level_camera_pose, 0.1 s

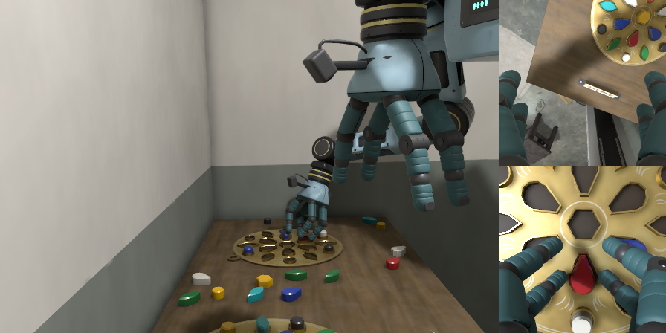R 119 342 1073, -37 90 -21, -49 0 87, 36, tips 19 -26 131, 19 26 131, -19 24 130, -19 -24 130. L 137 85 421, 0 100 0, -33 0 94, 112, tips 19 66 131, 19 -66 131, -19 -66 131, -19 66 131. Base. Camera 374, -1 15 99, 100 4 0
R530586518463590479451500587036t500500500i500500500m500500500r500500500 L534521355500600500467500594112t500500500i500500500m500500500r500500500 B500500500

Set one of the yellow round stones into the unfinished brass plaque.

R530585518463590479451500587036m500502500r500498500
